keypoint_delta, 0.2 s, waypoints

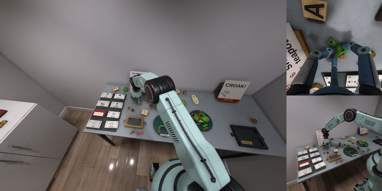R -57 750 520, 0 100 0, -65 0 -76, 27, tips 0 -5 146, 27 15 146, -25 15 146. Base. Camera 766, 0 79 61, 100 0 0

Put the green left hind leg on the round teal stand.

R503445498494501486507501514t500505497i491495497m508495497 B501500500
